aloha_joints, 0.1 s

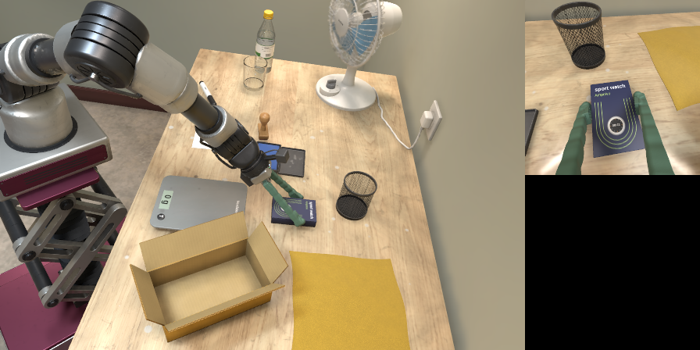R joints 81 56 40 111 35 -32 111, 454 -520 22, 45 -53 -72, -66 -74 13, 72. Torso joints 235. Camera -91 -944 814, 49 51 -71, 78 -62 9
[1.416, 0.981, 0.696, 1.930, 0.608, -0.550, 1.935, 0.75, 0.235]

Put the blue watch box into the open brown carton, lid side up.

[1.419, 0.985, 0.699, 1.934, 0.595, -0.563, 1.940, 0.68, 0.235]
